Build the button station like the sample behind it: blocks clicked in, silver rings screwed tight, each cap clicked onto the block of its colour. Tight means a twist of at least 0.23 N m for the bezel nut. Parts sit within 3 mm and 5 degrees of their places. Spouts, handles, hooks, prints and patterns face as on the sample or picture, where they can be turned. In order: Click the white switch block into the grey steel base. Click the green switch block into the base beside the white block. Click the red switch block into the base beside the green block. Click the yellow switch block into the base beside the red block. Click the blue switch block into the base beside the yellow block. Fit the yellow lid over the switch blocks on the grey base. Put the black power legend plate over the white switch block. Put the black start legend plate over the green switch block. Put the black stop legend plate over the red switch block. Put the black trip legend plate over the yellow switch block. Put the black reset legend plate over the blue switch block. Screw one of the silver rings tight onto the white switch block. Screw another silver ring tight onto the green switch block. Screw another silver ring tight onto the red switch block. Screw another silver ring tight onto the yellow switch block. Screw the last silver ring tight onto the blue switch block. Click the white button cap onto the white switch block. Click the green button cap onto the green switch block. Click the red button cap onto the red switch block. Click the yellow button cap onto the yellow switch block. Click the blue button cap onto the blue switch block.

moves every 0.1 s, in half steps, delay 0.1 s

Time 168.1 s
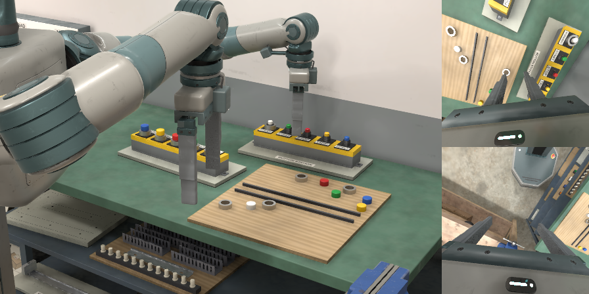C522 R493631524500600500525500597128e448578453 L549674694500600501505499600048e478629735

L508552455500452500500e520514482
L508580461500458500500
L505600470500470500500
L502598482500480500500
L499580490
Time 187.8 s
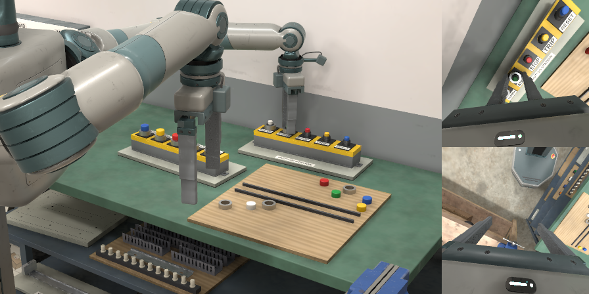C522 R493631524500600500525500597128e448578453 L548689736500600500533500406039e463623745

L496496500500360500500
L496496500502360500500e508500497
L498496500500360500500
L498496498500360500500
L498496498500358500500
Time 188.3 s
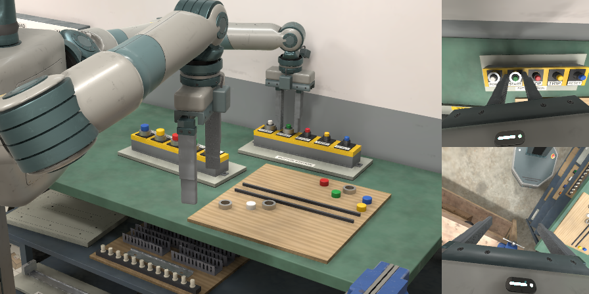C522 R493631524500600500525500597128e448578453 L548689736500600500594500467039e463623745

L498496498500358500500
L498498498500358500500
L496498500500360500500
L496496500500360500500
L496496500500360500500
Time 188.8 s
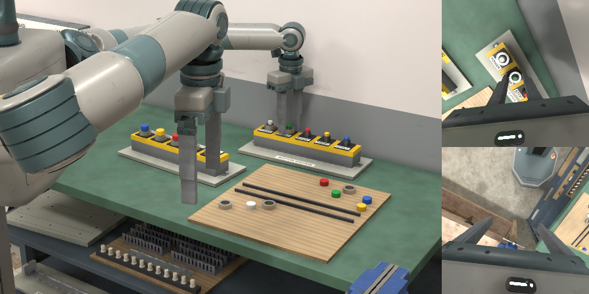C522 R493631524500600500525500597128e448578453 L548689736500600500578500563039e463623745

L498496498500358500500
L498496498500358500500e508498497
L498496498500360500500
L498496500500360500500
L496496498500360500500
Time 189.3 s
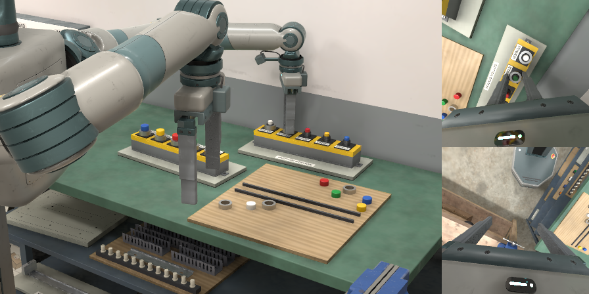C522 R493631524500600500525500597128e448578453 L548689736500600500478500597039e463623745

L496496498500358500500
L496496498500358500500
L498496500500360500500
L498496500500360500500
L498498500500360500500
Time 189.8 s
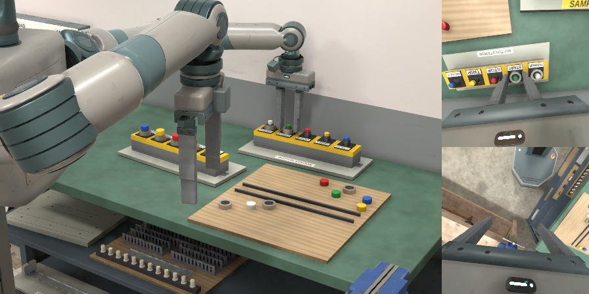C522 R493631524500600500525500597128e448578453 L548689736500600500409500542039e463623745

L496498498500358500500
L496496498500366498500
L498496498500404498500
L498496500500448500500
hold
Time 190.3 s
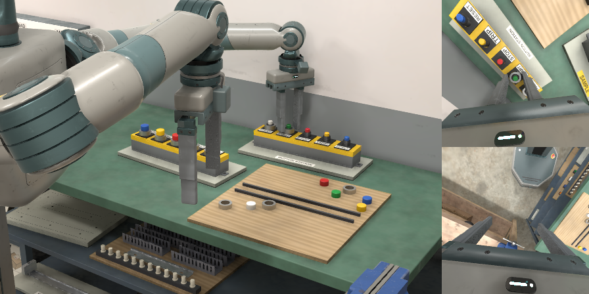C522 R493631524500600500525500597128e448578453 L548689736500600500413500451039e463624745

L498498498500496500461
hold
hold
hold
L498498498500506498500
L498498498500542498500
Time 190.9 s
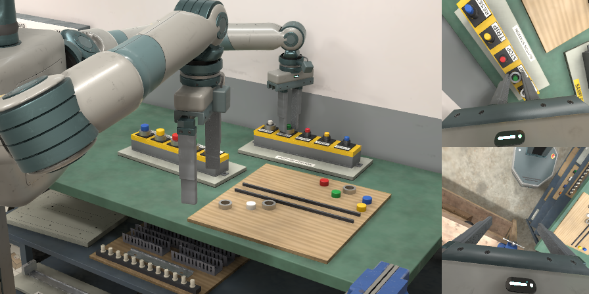C522 R493631524500600500525500597128e448578453 L548689736500600500417499444032e463624745

L498498498500584498500
L498498498500616498500
L498498498500628498500
L498498498500632498500e502492500
L498498498500632498500
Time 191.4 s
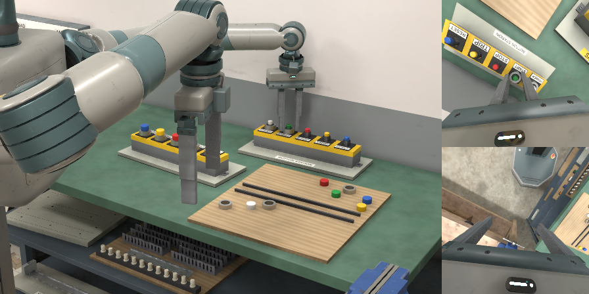C522 R493631524500600500525500597128e448578453 L548689736499600500400499496032e463624745

L498498498500634498500
L498498498500634500500
L498498498498634500500
L498498498498634500500
L498498498498634500500
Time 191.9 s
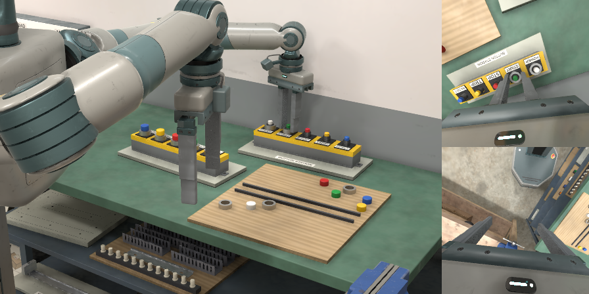C522 R493631524500600500525500597128e448578453 L548689736500600500439499579032e463623745

L498498498498634500500
L498498498498632500500
L498498498498632500500
L498498498498632500500
L498498498498634500500
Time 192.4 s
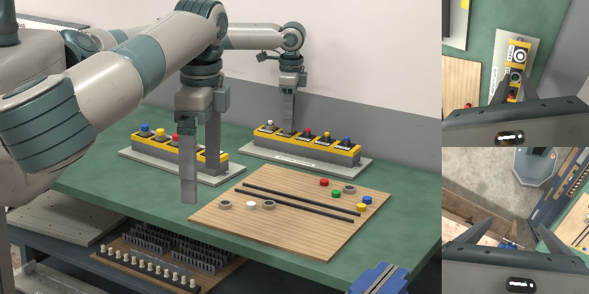C522 R493631524500600500525500597128e448578453 L548689736500600501530499595032e463623745

L498498498498634500500
L498498498498634500500
L498498498498634502500
L498498498500634502500
L498498498500634502500
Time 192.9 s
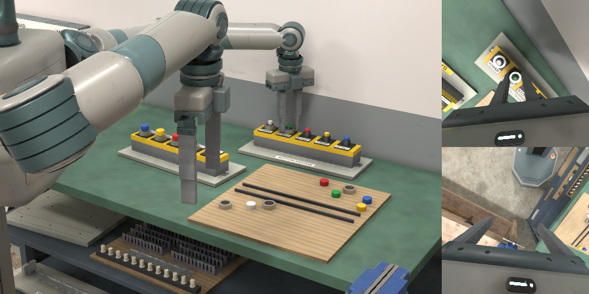C522 R493631524500600500525500597128e448578453 L548689736500600500595500530032e463623745

L498498498500634500500
L498498498500632500500e508500497
L496498498500628500500
L496498498500604500500
L498498498500576500500
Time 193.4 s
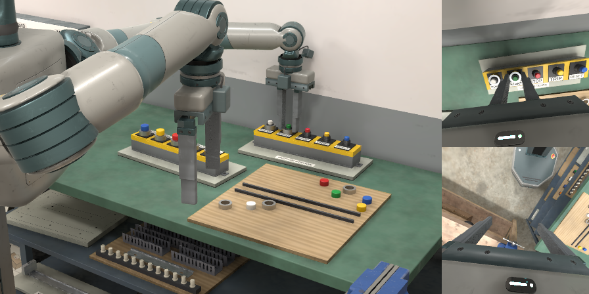C522 R493631524500600500525500597128e448578453 L548689736500600500580499440032e463623745

L498498498502554500500
L498498498502546500500
L498498498502542500500
L498498498502540500500
L498498498500530500500
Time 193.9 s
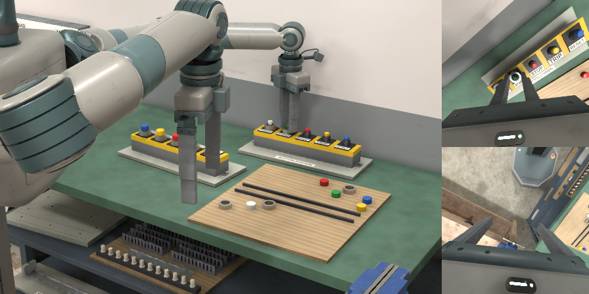C522 R493631524500600500525500597128e448578453 L548689736500600500543500410032e463623745

hold
hold
hold
hold
L498498498500504500510
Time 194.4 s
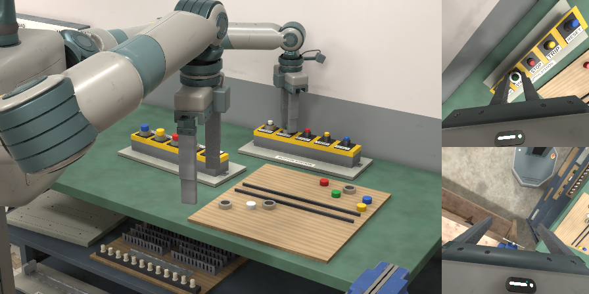C522 R493631524500600500525500597128e448578453 L548689736500600500535500406032e463623745

L498498498500504500509
hold
L496496500
L496492500
L496478500
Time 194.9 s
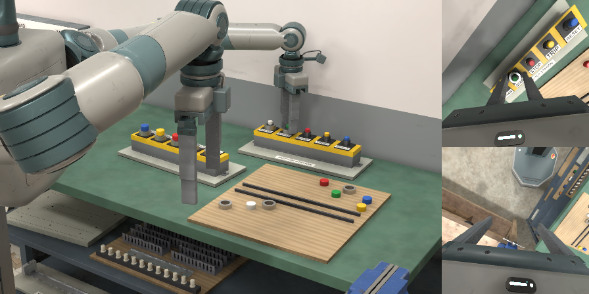C522 R493631524500600500525500597128e448578453 L548689736500600500534500406041e463623745

L498458498500498500500
L501434490500490500500
L506422480500480500500
L511430467500466500500
L514448459502458500507
